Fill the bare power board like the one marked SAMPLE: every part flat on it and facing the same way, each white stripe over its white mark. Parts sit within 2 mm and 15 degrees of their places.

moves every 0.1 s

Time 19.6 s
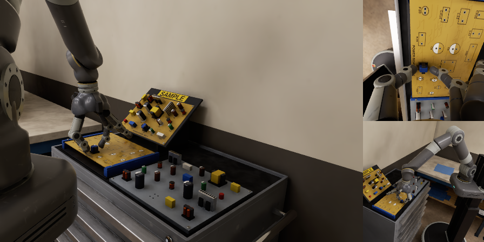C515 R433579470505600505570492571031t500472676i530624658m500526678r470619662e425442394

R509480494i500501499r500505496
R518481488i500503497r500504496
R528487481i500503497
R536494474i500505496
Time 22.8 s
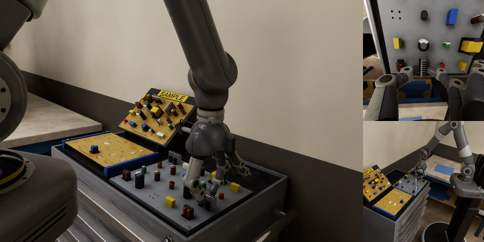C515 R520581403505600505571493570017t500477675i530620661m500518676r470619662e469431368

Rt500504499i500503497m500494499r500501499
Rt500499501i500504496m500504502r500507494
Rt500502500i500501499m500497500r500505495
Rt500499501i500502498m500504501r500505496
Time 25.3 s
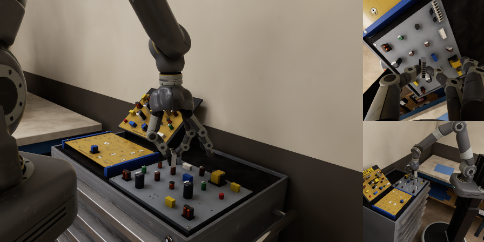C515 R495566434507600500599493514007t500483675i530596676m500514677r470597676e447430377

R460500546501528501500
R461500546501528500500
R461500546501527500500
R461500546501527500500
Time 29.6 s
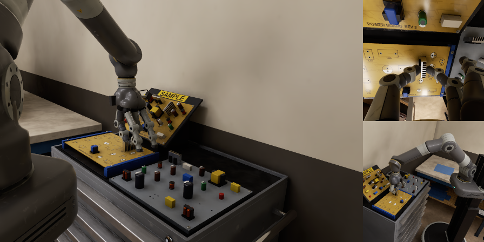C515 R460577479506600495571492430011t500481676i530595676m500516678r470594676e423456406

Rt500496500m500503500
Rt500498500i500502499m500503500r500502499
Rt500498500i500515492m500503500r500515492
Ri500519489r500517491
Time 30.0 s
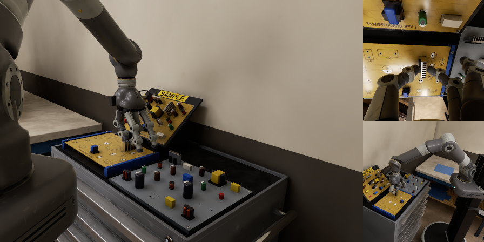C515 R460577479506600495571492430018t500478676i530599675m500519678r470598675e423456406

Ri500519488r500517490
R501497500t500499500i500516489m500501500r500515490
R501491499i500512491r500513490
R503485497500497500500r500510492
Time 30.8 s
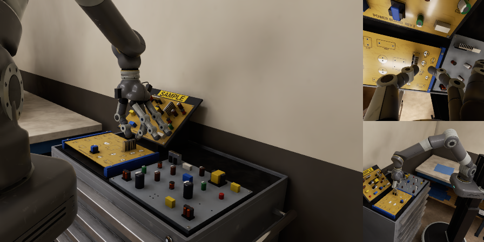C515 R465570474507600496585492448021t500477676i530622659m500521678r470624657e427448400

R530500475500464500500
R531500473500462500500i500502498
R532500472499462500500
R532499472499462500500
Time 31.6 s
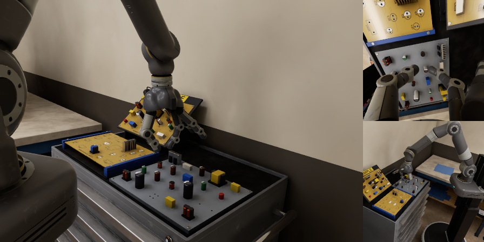C515 R492570450506600505581493559021t500477676i530625656m500521678r470624657e451434383

R532500473500461500500
R532500473500462500500
R533499472500462500500
R532501473499462500500
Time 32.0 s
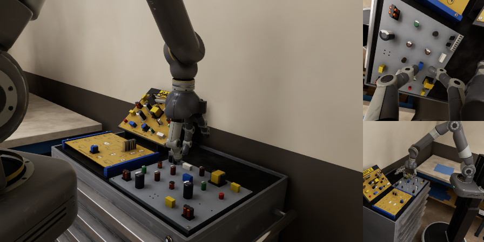C515 R506570437503600507534492594021t500477676i530625656m500521678r470624657e464432374

R531504474499463500500
R528511477500467500500
R523518481500473500500
R516521487499481500500
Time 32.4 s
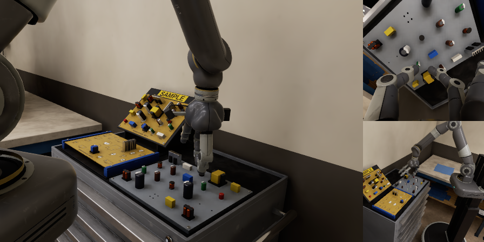C515 R517574426499600507484493598021t500477676i530625656m500521678r470624657e476434368

R508519494500489500500
R503512498
R501504498500499500500
R500501499
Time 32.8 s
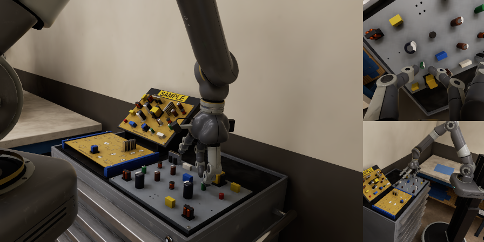C515 R520580424498600507474493596021t500477676i530625656m500521678r470624657e480437369

hold
hold
R500502500
R500505500500501500500
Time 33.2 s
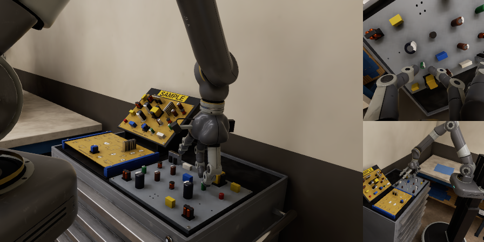C515 R520580424498600507474493596021t500477676i530625656m500521678r470624657e480437369

R500509500
R500510500
R500509500
R500507500
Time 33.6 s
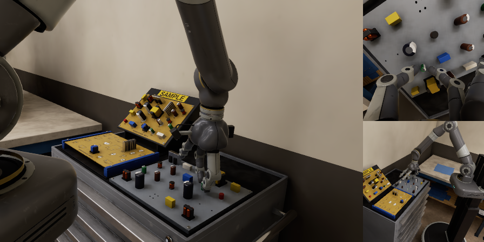C515 R520584424498600507474493596021t500477676i530625656m500521678r470624657e482439371

hold
hold
hold
hold
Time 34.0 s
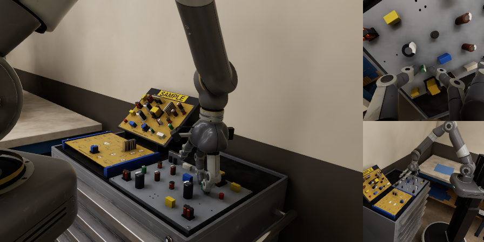C515 R520585424498600507474493596021t500477676i530625656m500521678r470624657e483439371

Rt500504500m500496500
Rt500505500m500495500
Rm500495500
Rt500505500m500495500
Rt500505500m500495500
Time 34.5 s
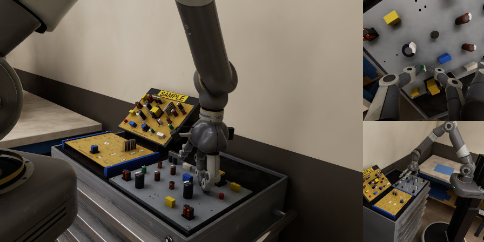C515 R520585424498600507474493596011t500482676i530625656m500516678r470624657e482439371

Rt500501500m500498500
Rt500503498i500497503m500494497r500498502
Rt500506497i500493506m500489495r500493506
R500500500t500508496i500493506m500487494
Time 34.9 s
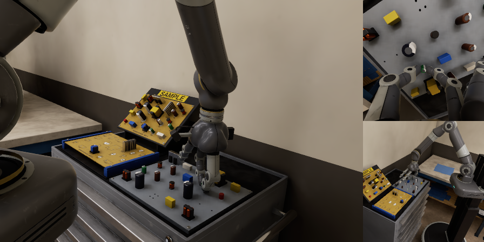C515 R520585424498600507474493596009t500482676i530621660m500514678r470621661e482439371

R500494500t500508497i500493506r500492506
R498487501500499500500t500508497i500492506r500492506
R493481503500496500500i500492506r500492506
R485479506500492500500i500492506r500492505
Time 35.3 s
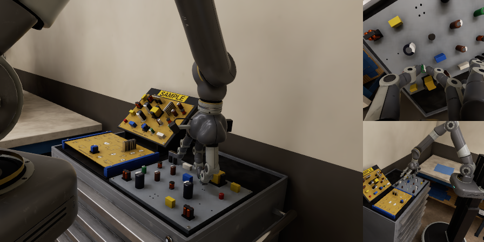C515 R518579426498600507470493595008t500483675i530612667m500514678r470611668e480437369

R473483512499485500500i500492505r500492505
R460490516499478500500r500493505
R452496520500474500500i500497501r500492504
R447499523500471500500i500496502r500495502
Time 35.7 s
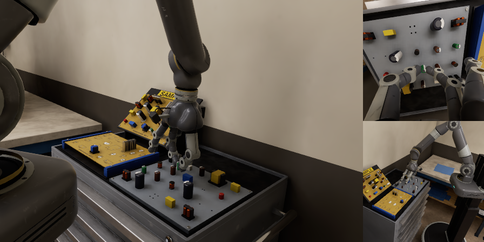C515 R500575434496600505440493579008t500483675i530605671m500514678r470601674e474433369

R446500523500470500500i500494503r500500499
R445501523500470500500i500493504r500497501
R446500523500470500500r500494503
R446500524500470501500i500496502
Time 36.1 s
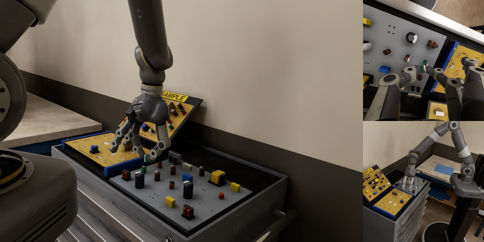C515 R476575445495600503410494543008t500483675i530598675m500514678r470597675e469434375

R445500524500470501500
R445500524500470500500
R446500523500470500500
R449500521500472501500
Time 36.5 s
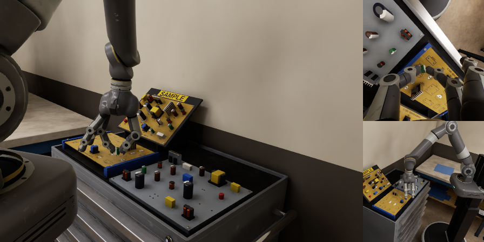C515 R452575456494600499400494498008t500483675i530597676m500514678r470595676e464438384

R458502518501477501500
R468503514501482500500
R480505508500489500500
R491506503500495500500
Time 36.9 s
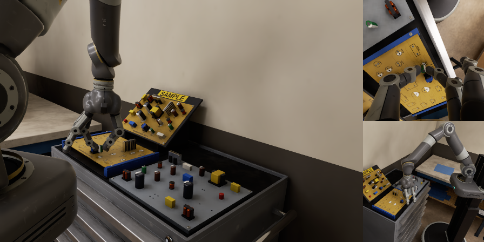C515 R440577462494600498403494475008t500483675i530597676m500514678r470595676e461442391

R498504501
hold
hold
hold
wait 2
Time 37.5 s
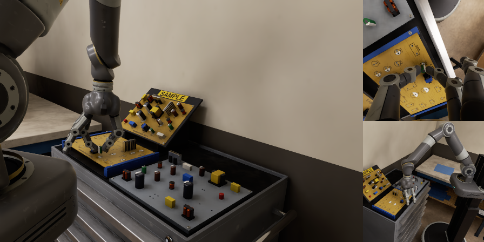C515 R440578462494600498403494475008t500483675i530597676m500514678r470595676e461443391

hold
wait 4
R500500500500500501500
R500502500
R501503500500500501500
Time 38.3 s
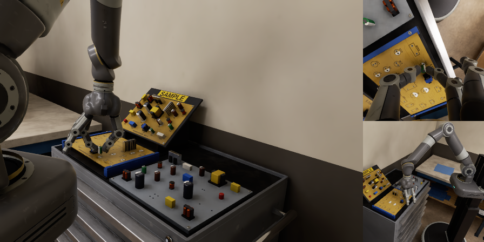C515 R440578462493600498403493475008t500483675i530597676m500514678r470595676e462443391

R500504500
R500505500
R500505499
R500505500
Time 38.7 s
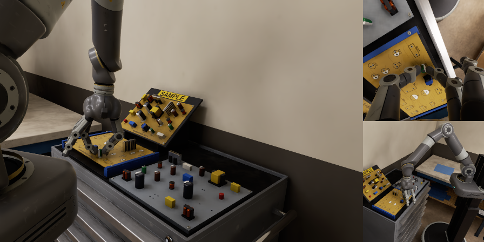C515 R440580462492600498404492475008t500483675i530597676m500514678r470595676e462444392

R500504500
R500503500
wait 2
Rt500504499i500499500m500494498
Rt500499500i500499500m500499500
Rt500498500i500501500m500501500
Rt500497500i500501500m500503500
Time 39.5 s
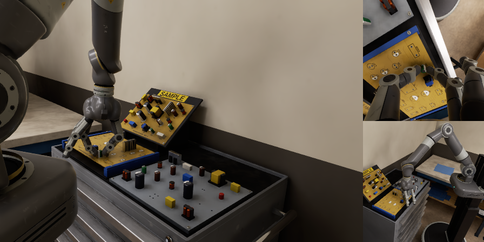C515 R440581462493600498404492475011t500482675i530596676m500515678r470595676e462445393

Rt500496500m500504500
Rt500495500i500508496m500505500r500508496
R501501500t500493501i500515491m500504500r500517491
Rt500493501i500516490m500503500r500523486
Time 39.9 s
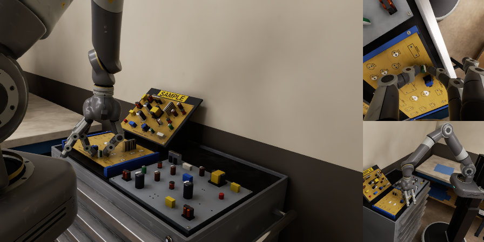C515 R440581462493600498404492475018t500479675i530604672m500520678r470602673e462445393

Rt500493501i500514490r500519487
Rt500493501i500514489
R501498500t500494502i500511491r500507494
R501493500r500505496
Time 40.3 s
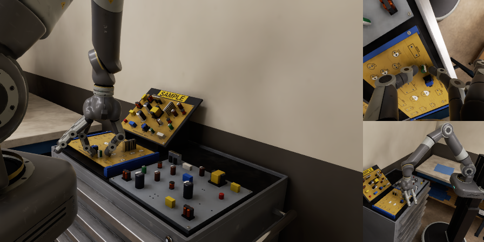C515 R440581462493600498404492475025t500474675i530621660m500522678r470621660e462445393

R504487500t500500501i500504497
R509483499500499501500t500503500
R519485496499498501500r500501499
R532491495499497500500t500503499
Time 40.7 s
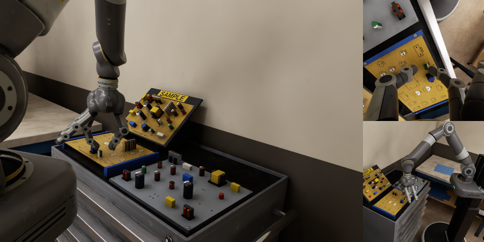C515 R445575461492600498404492473024t500474676i530625657m500522678r470623658e464442388

R543497494500496500500
R550500492500495501500t500501500
R555500491500495501500
R557500492499495501500
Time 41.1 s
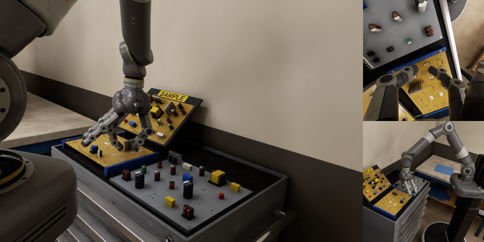C515 R466574457491600497406491467023t500475676i530625657m500522678r470623658e474442383

R556500491499495500500
R556500492500495500500
R556500491500495500500
R556500491499495500500
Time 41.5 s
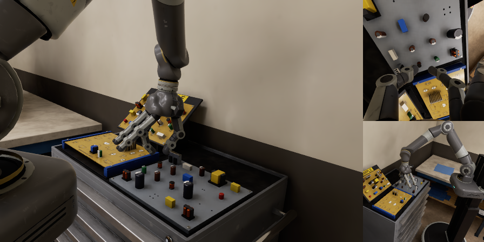C515 R490574452490599496409490459023t500475676i530625657m500522678r470623658e484444378

R555500492499495500500
R553500492500495500500
R546503492500495500500
R537507494500496500500
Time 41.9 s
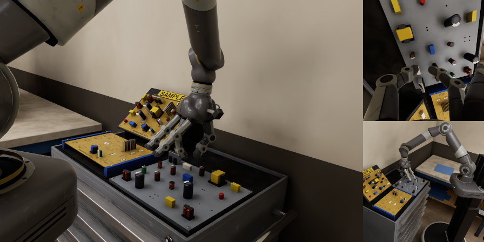C515 R513574447490599495413489452023t500475676i530625657m500522678r470623658e493449374

R524510497
R512511498
R505508499500500499500
hold
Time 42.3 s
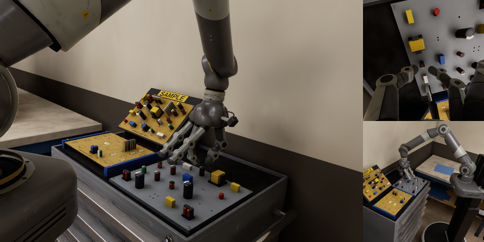C515 R520578446490599494414489450023t500475676i530625657m500522678r470623658e497453375

hold
R500500500
hold
R500501500
R500504500
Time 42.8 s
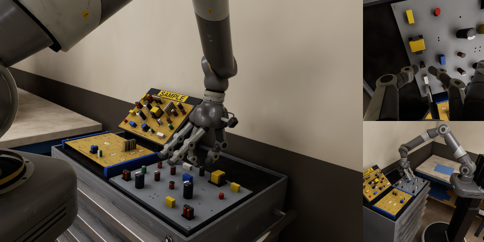C515 R520579446490599494414489450023t500475676i530625657m500522678r470623658e497453375

R500507500
R500510500
R500510500
R500508500
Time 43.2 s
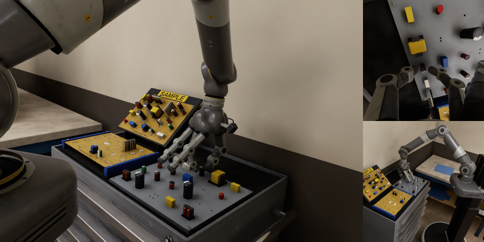C515 R520583446490599494414489450023t500475676i530625657m500522678r470623658e498455376

R500505500
hold
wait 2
Rt500506500m500496500
hold
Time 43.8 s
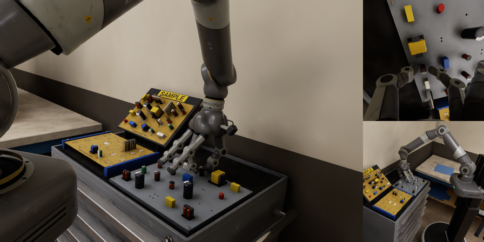C515 R520584446490599494414489450022t500476676i530625657m500521678r470623658e499456376

Rm500496500
Rt500506500m500495500
Rt500506500
Rt500502499m500498499r500501499
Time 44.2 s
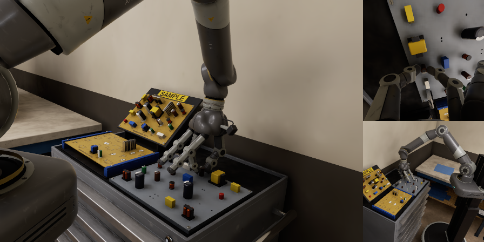C515 R520584446490599494414489450012t500482677i530625657m500518679r470623658e499456376

Rt500504498i500498502m500493497r500499500
Rt500507496i500494506m500487494r500495504
R499497500t500508496i500492507r500492506
R499491500t500509496i500492506m500487495r500493505
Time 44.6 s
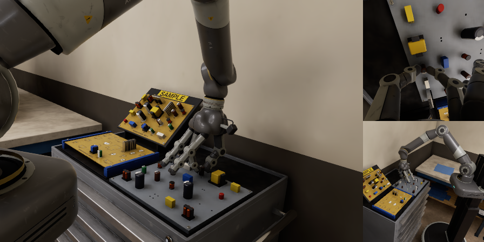C515 R520583446490599494414489450011t500483675i530619662m500517677r470613667e498455376

R496484502t500508497i500492506r500495503
R490479504i500492506r500499501
R479480509i500492505r500501499
R466486514i500492505
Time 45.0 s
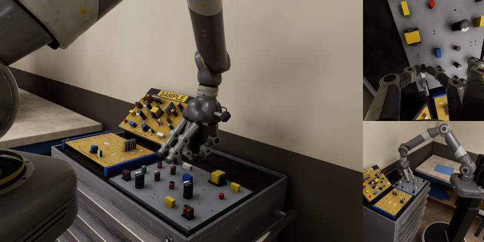C515 R514575449491599495414489450011t500483675i530609670m500517677r470606672e495451375

R456493519
R449498522i500493504r500503498
R446500523500500499500
R445500523
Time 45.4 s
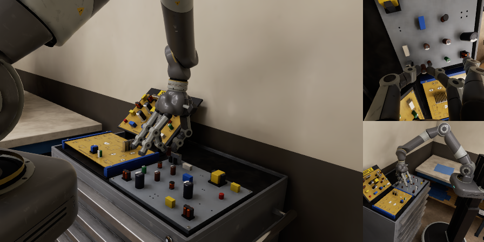C515 R492574460492599494414490450011t500483675i530601674m500517677r470604673e486449382

R445499523i500496502
R447499523501500500500
R453501520
R462503516i500497501
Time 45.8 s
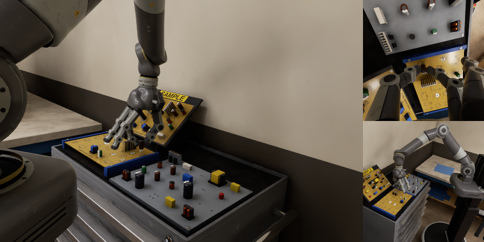C515 R470574470492600495414491450011t500483675i530598675m500517677r470604673e477450390

R475505510
R487506506
R495505502501500500500i500498501
hold
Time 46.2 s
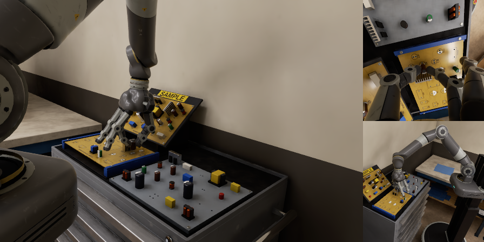C515 R465576472492600495414491450011t500483675i530595676m500517677r470604673e474452394

R500500500
hold
hold
R500501500500500501500
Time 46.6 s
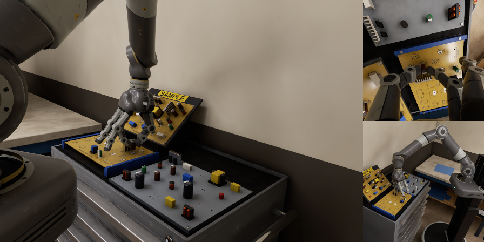C515 R465576473492600496414491450011t500483675i530594677m500517677r470604673e474452394

R501502500499500502500
R502503501499500503500
R501504501499500502500
R500505500
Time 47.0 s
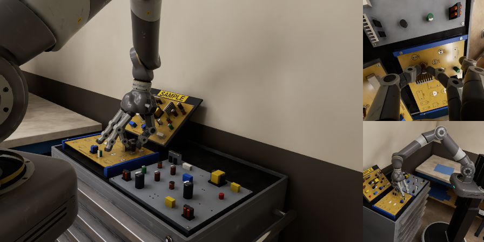C515 R465578473489599494414487450011t500483675i530594677m500517677r470604673e476454395

R499505499
R500505499
R501505500
hold
